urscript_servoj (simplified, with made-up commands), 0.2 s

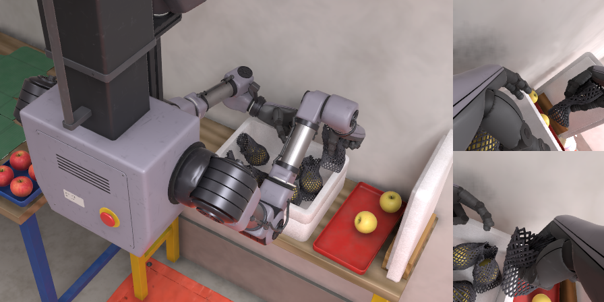R joints 29 -2 103 0 -101 12, 573 -251 221, -8 14 -99, 98 -16 -10, 4, tips 15 36 125, 21 55 126, 5 55 125, -11 40 64, -27 38 58. L joints 51 -15 36 65 -73 2, 603 -134 187, -53 -82 -22, -85 51 15, 82, tips 15 2 125, 25 -95 125, 5 -96 125, -11 -40 66, -27 -38 59. Torso joints 518. Base. Camera -654 -622 1376, 63 36 -69, 52 -85 3
right: servoj([0.5126, -0.0272, 1.8039, -0.0083, -1.7595, 0.2101])
right: rq_move(245)
right: set_thumb([0.015, 0.036, 0.125])
right: set_index([0.021, 0.055, 0.126])
right: set_middle([0.005, 0.055, 0.125])
right: set_ring([-0.011, 0.040, 0.064])
right: set_little([-0.027, 0.038, 0.058])
left: servoj([0.8864, -0.2600, 0.6282, 1.1344, -1.2723, 0.0343])
left: rq_move(37)
left: set_thumb([0.015, 0.002, 0.125])
left: set_index([0.025, -0.095, 0.125])
left: set_middle([0.005, -0.096, 0.125])
left: set_ring([-0.011, -0.040, 0.066])
left: set_little([-0.027, -0.038, 0.059])
set_torso([0.518])
set_base([0.000, 0.000, 0.0000])

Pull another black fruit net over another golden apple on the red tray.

right: servoj([0.5155, -0.0302, 1.8118, 0.0290, -1.7724, 0.2009])
right: rq_move(252)
right: set_thumb([0.015, 0.039, 0.124])
right: set_index([0.021, 0.053, 0.125])
right: set_little([-0.027, 0.038, 0.057])
left: servoj([0.8962, -0.2939, 0.6000, 1.1380, -1.2072, 0.1472])
left: set_ring([-0.011, -0.040, 0.065])
